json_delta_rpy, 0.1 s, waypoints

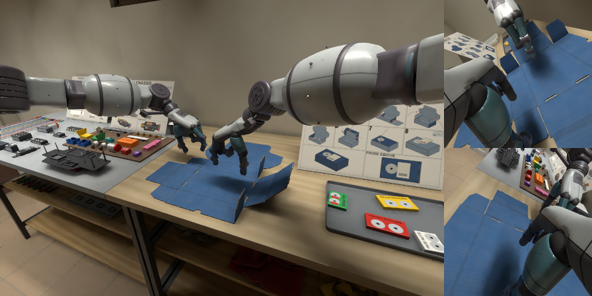R 664 -33 932, -1 1 -100, 22 98 1, 59, tips 21 3 154, 22 112 155, 8 54 93. L 764 158 912, 0 -21 -98, 3 98 -21, 41, tips 22 -16 149, 22 -99 148, 9 -54 93. Base. Camera 116 -264 1279, 82 38 -43, 40 -92 -4

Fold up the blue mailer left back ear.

{"right": {"position": {"x": 0.0, "y": 0.0, "z": -50.0}, "rotation": {"roll": 0.0, "pitch": -0.3, "yaw": -0.3}, "grip": 0.41, "thumb": {"thumb_x": 0.1, "thumb_y": 10.0, "thumb_z": 0.3}, "index": {"index_x": 0.0, "index_y": -10.8, "index_z": 0.1}, "middle": {"middle_x": 0.0, "middle_y": 0.0, "middle_z": -1.8}}, "left": {"position": {"x": 0.7, "y": 13.4, "z": -14.0}, "rotation": {"roll": 1.0, "pitch": 0.4, "yaw": 0.0}, "grip": 0.29, "thumb": {"thumb_x": 1.3, "thumb_y": -5.2, "thumb_z": -10.8}, "index": {"index_x": 1.0, "index_y": 4.0, "index_z": -8.0}, "middle": {"middle_x": 0.0, "middle_y": 0.0, "middle_z": 0.5}}, "base": {"forward": 0.1, "left": 0.0, "turn_left": 0.0}}
